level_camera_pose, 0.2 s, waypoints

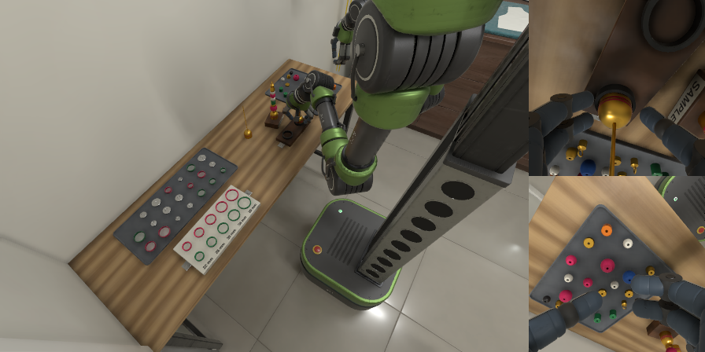R 244 649 1009, -17 98 -3, 20 0 -98, 24, tips 0 -21 129, 12 20 131, -12 20 131. L 81 764 805, 7 96 27, -97 0 24, 44, tips 0 31 145, 12 -30 146, -12 -30 146. Base. Camera 1629, -7 82 56, 100 8 0
R561662502483598497520500402024t500500500i500500500m500500500 L520691451507596527403500524044t500500500i500500500m500500500 B500500500

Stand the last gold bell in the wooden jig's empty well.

R561662502483598497520501402024 L517686443507596527403500524044
